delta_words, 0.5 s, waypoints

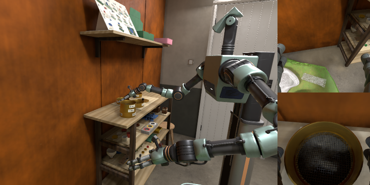R -133 403 1444, -77 59 24, 29 0 96, 126, tips 0 -80 143, 12 79 144, -12 78 144. L 31 451 632, -66 53 54, 65 3 76, 126, tips 0 75 145, 12 -74 147, -12 -74 147. Base. Camera 449, 1 22 97, 100 -4 0

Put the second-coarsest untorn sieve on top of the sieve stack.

R down 4 ccw 1t500507502i500493502m500497502 L right 0 tipaway 0 B500500500
